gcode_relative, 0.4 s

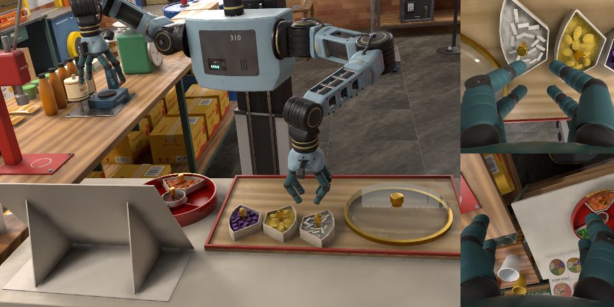R 351 -319 331, 0 0 -100, 0 100 0, 112, tips 19 -66 131, 19 66 131, -19 66 131, -19 -66 131. L 472 379 105, -11 -3 -99, 19 -98 1, 27, tips 19 22 131, 19 -21 131, -19 -22 131, -19 21 131. Base. Camera 1523 803 751, -78 -47 -42, -46 88 -12

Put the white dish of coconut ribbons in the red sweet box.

T2 G91 G1 X-2.6 Y12.1 Z-20.5 A0.0 B0.2 C-2.9 S26.6
